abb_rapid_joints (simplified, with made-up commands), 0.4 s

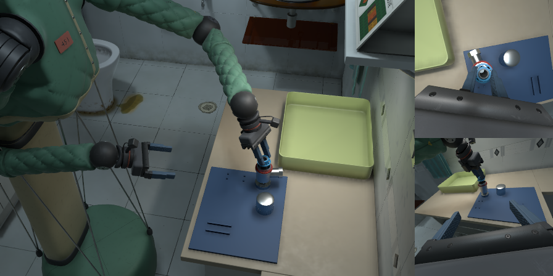R joints -37 -3 -7 141 -158 36 -30, 456 -115 965, 90 32 -31, 34 -94 0, 110. L joints 50 30 -72 105 -141 77 45, 749 -1 921, 37 -16 -91, -41 -91 0, 30. Torso joints 850. Camera 821 -1106 2050, -17 71 -69, 98 20 -3
T_ROB_R: MoveAbsJ [-37.4,-3.3,-7.5,140.7,-157.9,35.8,-30.4], v10, fine, tool0;
T_ROB_R: g_MoveTo 110.0;
T_ROB_L: MoveAbsJ [50.1,30.0,-71.9,104.8,-140.9,77.2,44.7], v10, fine, tool0;
T_ROB_L: g_MoveTo 29.6;
Set_torso [850.1];

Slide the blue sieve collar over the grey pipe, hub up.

T_ROB_L: MoveAbsJ [49.2,29.8,-72.4,103.7,-141.9,75.9,44.6], v50, fine, tool0;
T_ROB_L: g_MoveTo 27.9;
